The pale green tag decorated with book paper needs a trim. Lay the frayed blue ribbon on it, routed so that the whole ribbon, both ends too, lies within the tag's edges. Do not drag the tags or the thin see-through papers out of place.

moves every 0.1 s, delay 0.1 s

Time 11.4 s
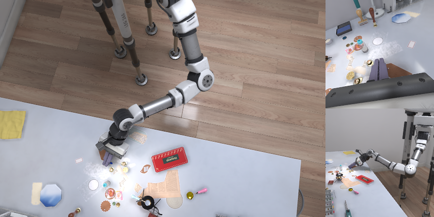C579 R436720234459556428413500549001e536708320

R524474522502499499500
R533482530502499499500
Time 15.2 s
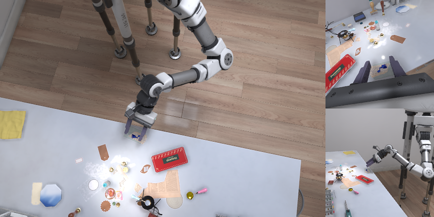C579 R466707263464561429411500545067e558711343

R506475512
R504485508
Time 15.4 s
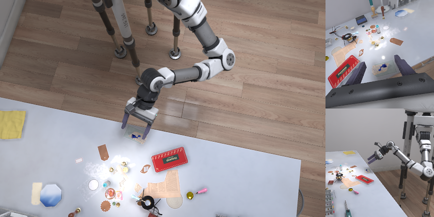C579 R467701266464561429411500545080e559709342

R502493504
hold
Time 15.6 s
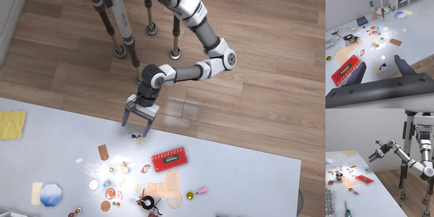C579 R468699267464561429411500545080e560709342

hold
hold
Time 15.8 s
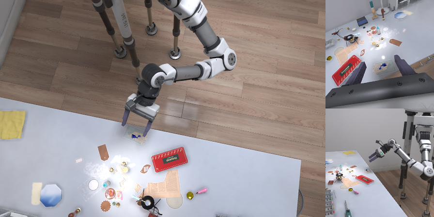C579 R468699267464561429411500545080e560709341

hold
hold
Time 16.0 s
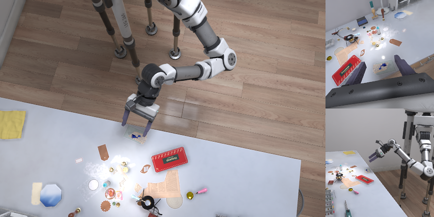C579 R468699267464561429411500545080e560709341

hold
hold
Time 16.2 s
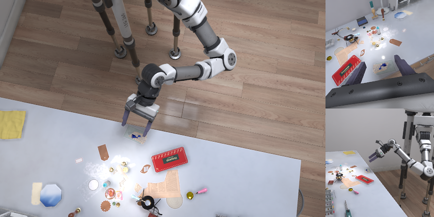C579 R468699267464561429411500545080e560709341

hold
hold
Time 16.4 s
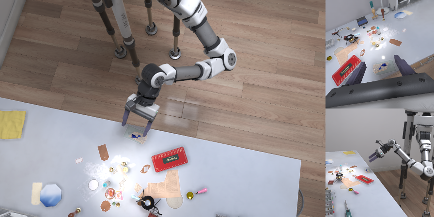C579 R468699267464561429411500545080e560709341

hold
hold
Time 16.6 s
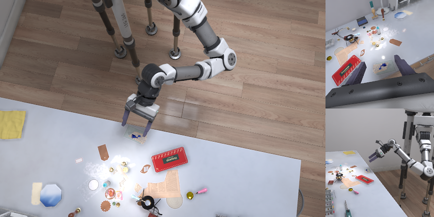C579 R468699267464561429411500545080e560709341

hold
hold
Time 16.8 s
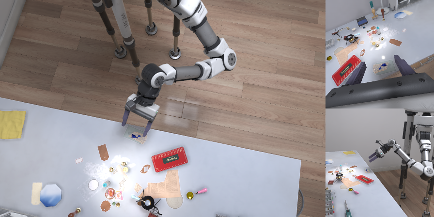C579 R468699267464561429411500545080e560709341

hold
hold
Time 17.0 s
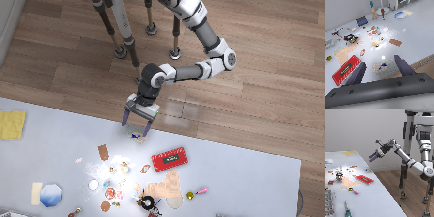C579 R468699267464561429411500545080e560709341

done
